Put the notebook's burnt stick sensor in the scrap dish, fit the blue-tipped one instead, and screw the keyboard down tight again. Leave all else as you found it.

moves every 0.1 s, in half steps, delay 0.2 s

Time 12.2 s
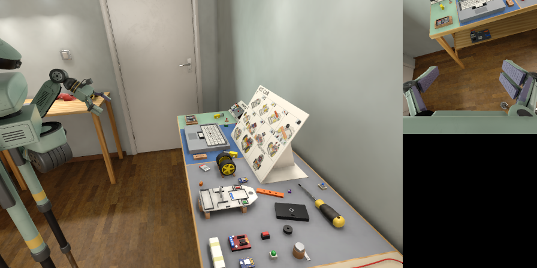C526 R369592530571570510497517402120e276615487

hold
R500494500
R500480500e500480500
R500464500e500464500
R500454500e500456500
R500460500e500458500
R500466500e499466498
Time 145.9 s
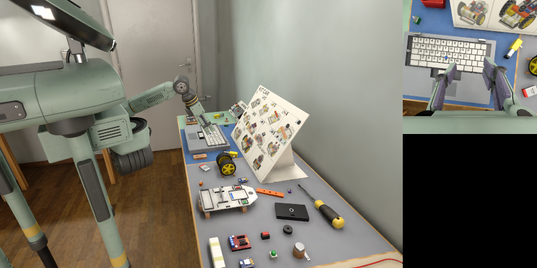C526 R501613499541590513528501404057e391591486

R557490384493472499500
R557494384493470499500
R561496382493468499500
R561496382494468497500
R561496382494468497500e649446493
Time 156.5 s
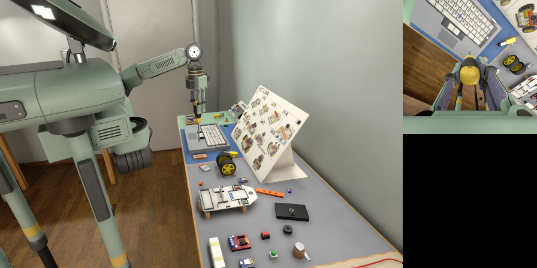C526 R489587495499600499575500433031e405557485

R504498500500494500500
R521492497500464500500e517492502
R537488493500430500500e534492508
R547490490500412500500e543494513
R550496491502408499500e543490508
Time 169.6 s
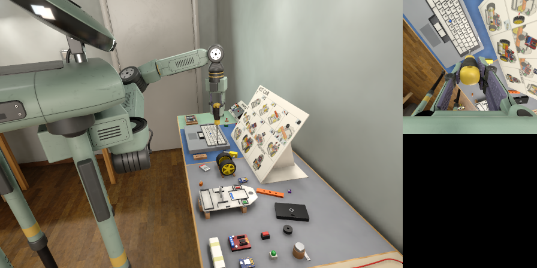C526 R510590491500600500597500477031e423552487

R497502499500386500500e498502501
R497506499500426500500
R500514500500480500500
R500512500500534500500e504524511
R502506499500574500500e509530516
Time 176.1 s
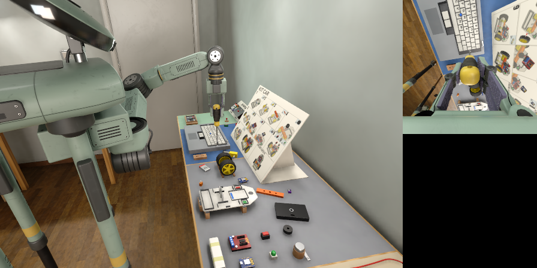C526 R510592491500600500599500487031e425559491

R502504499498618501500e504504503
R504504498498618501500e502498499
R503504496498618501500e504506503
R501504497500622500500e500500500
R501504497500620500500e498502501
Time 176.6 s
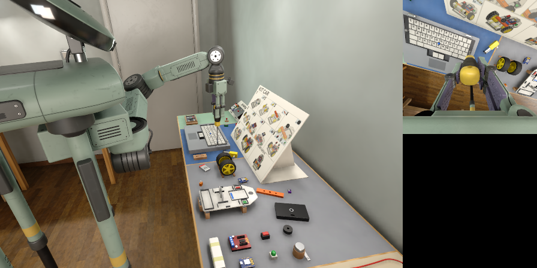C526 R511592491500600500535500406031e426560491

R499504498498616501500e497500499
R499504498500620500500e501504502
R499504498500620500500e498502501
R499504498500622500500e497498499
R499504498500620500500e498504501
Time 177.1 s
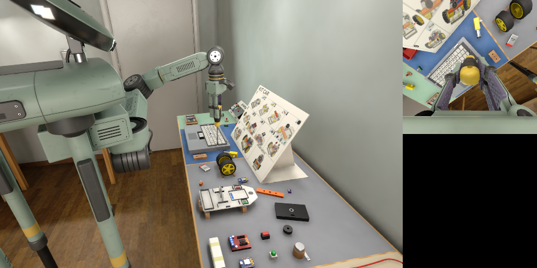C526 R511592490500600500434500425031e425561492

R497504499500618500500e496496497
R498504501500620500500e499506503
R498504501500620500500e498502501
R498504501501620502500e501504502
R498504501500614500500e496496497
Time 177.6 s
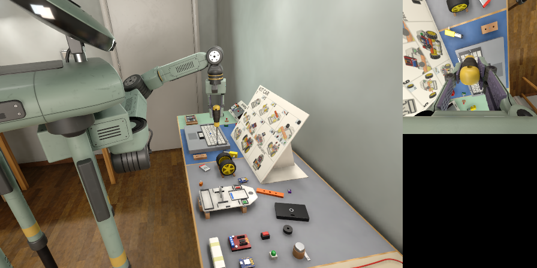C526 R510592490500600500403500523031e425561492

R499504503500598500500
R499504503500574500500
R501504502500544500500
hold
hold
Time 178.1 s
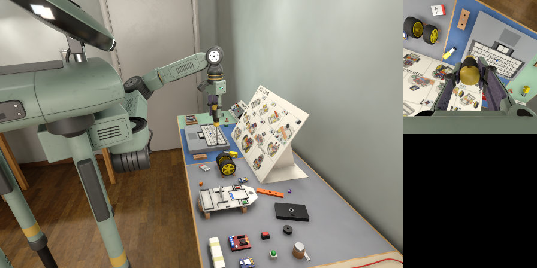C526 R510592490500600500452500588031e425562492

R500496500
R500488500500494500500
R502488499500452500500e495468487
R503494496500406500500e488454479
R501498497500384500500
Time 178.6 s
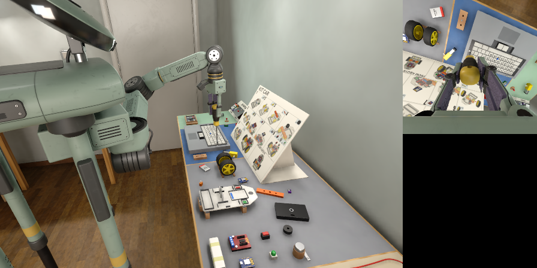C526 R510590490500600500450500586031e425562492

R502500499500380500500
R503500501500382500500e496476489
R503500501502382499500e499488494
R503500501502380499500e499496498
R503498501499380498500e502506504
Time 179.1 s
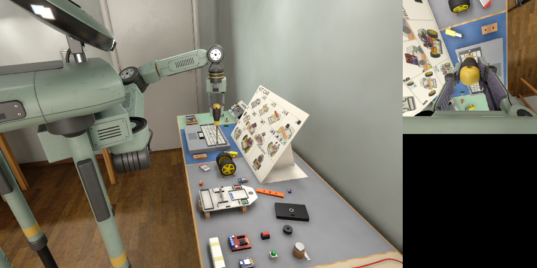C526 R510590490500600500400500498031e423552487

R503498501499380498500e502498499
R501500502500380500500e502498499
R501500502500378500500e504504503
R501500502500378500500e500500500
R499500503500378500500e500500500
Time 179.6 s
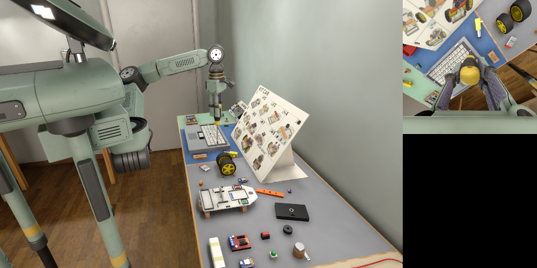C526 R511590490500600500457500410031e423551487

R499498503500382500500e501504502
R499500503500380500500e499498498
R499500503500382500500e500500500
R498500501500378500500e499504503
R498500501500382500500e497500499
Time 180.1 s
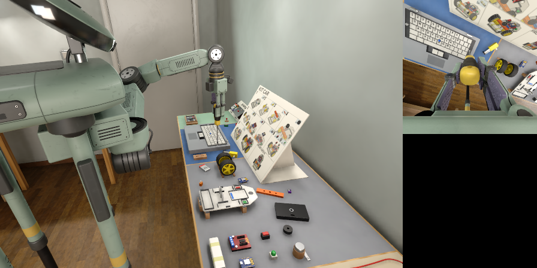C526 R511590491500600500563500422031e424552487

R496500502500380500500e497500499
R496498500500380500500e498500501
R497498499500380500500e498500501
R497502499500388500500e499498498
R499510498500432500500
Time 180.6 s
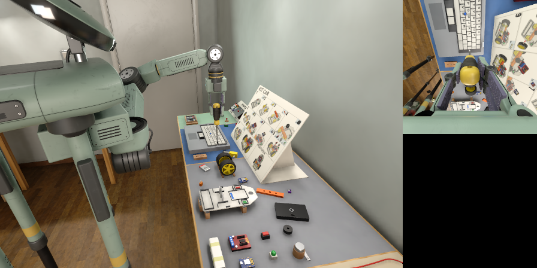C526 R510590491500600500598500522031e423552487

R500514500500478500500e500508504
R502510499500532500500e505522513
R503504501500572500500e510532518
R503504501500600500500
R503504501498614501500
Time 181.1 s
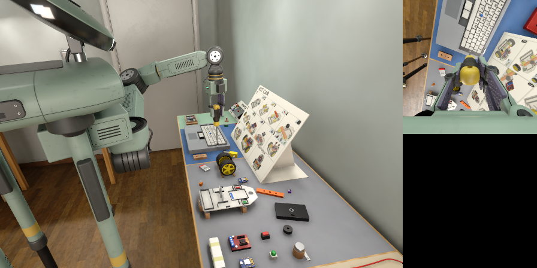C526 R510592491500600500589500545031e423554488

R503504501500618500500e508522510
R502504499499618498500e504516507
R502504499500618500500e501504502
R504504498498618501500e500500500
R502504499498620501500e499498498
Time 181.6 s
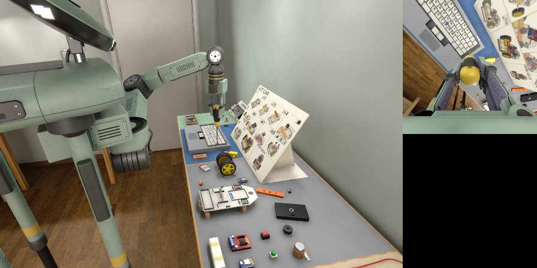C526 R510592491500600500585500447031e425561492

R501504497500620500500e501504502
R501504497500620500500e501504502
R501504497498620501500e497498499
R501504497498620501500e500502500
R499504498500620500500e498502501
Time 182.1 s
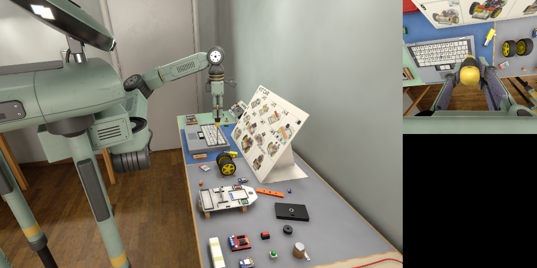C526 R511592490500600500493500400031e426561492

R499504498500618500500e499506503
R499504498498620501500e497498499
R499504498498618501500e498504501
R497504499500618500500e496502500
R498504501500620500500e499508503
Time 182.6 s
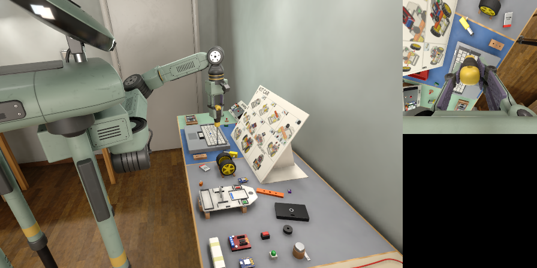C526 R510592490500600500409500459031e425560491

R498504501498618501500e496502500
R498504501498618501500e497498499
R498504501500614500500e496500500
R498504501500598500500
R499504503500572500500
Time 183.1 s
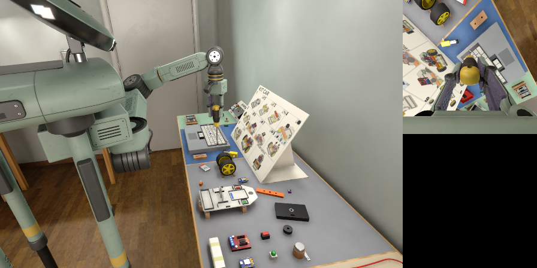C526 R510592490500600500421500561031e425560491

R501504502500540500500
R500504500500516500500
R500504500500504500500
hold
R501502502
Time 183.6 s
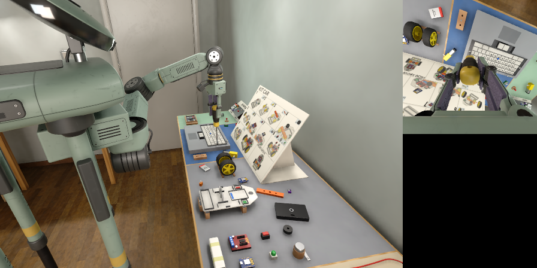C526 R510592490500600500455500589031e426563493

R500496500
R500488500500492500500
R502488499500454500500e496472489
R502494499500412500500e489458481
R501500497500392500500
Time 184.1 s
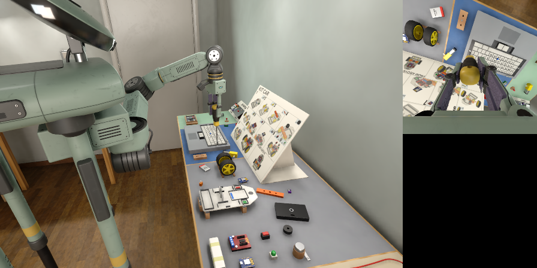C526 R510591490500600500450500586031e426563493

R502500499500390500500
R502498499500388500500
R502498499500390500500e497480490
R502500499502388499500e500500500
R503500501502388499500e500500500
